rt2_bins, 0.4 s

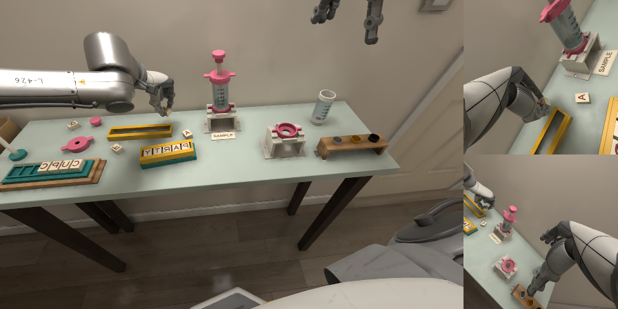R 439 -352 337, 0 0 -100, 100 0 0, 104, tips 9 -10 133, 25 112 135, 7 113 135, -11 113 131. L 684 -20 78, 12 6 -99, -72 69 -4, 7, tips 16 -35 133, 17 -68 135, 7 -49 67, -11 -47 60. Base. Camera 128 -29 449, 62 -23 -75, -35 -94 0

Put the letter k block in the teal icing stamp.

0 128 128 128 128 128 128 0 128 128 128 128 128 128 128 128 128 128 128 128 120 178 137 121 129 185 255 128 128 128 128 128 128 128 128 128 128 128 128 128 128 128
